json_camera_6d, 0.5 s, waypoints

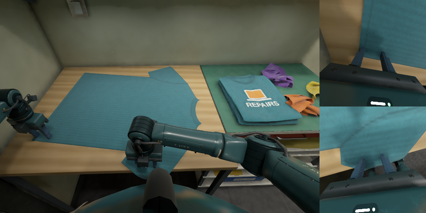R -46 207 563, 1 69 72, 100 4 -5, 46. L -487 119 650, 0 69 72, 99 8 -8, 46. Base. Head 0 46. Camera 1362, 0 -70 -72
{"right": {"position": [-0.046, 0.207, 0.563], "rotation": [0.060, -0.720, 0.692, 0.998, 0.039, -0.046], "gripper": 0.046}, "left": {"position": [-0.487, 0.119, 0.650], "rotation": [0.112, -0.719, 0.685, 0.994, 0.080, -0.079], "gripper": 0.046}, "base": [0.000, 0.000, 0.000], "head": [-0.001, 0.801]}

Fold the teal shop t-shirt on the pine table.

{"right": {"position": [-0.047, 0.208, 0.565], "rotation": [0.059, -0.717, 0.695, 0.998, 0.033, -0.050], "gripper": 0.041}, "left": {"position": [-0.487, 0.121, 0.651], "rotation": [0.112, -0.719, 0.685, 0.994, 0.079, -0.080], "gripper": 0.040}, "base": [0.000, 0.000, 0.000], "head": [0.000, 0.804]}
